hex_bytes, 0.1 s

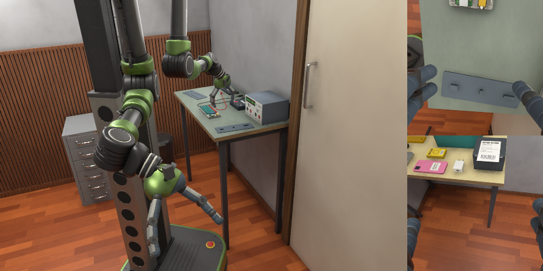R -61 433 450, 40 65 -65, -85 0 -53, 126, tips 0 -75 146, 12 74 147, -12 74 147. L 70 526 1486, 0 100 1, 95 0 32, 88, tips 0 53 146, 12 -52 147, -12 -52 147. Base. Camera 648, -3 43 90, 100 6 0

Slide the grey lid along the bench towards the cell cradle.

7FE8007F380080080000080080080080080080080080080080B7FD8038008008004C28008008008008008008008008006AB873802
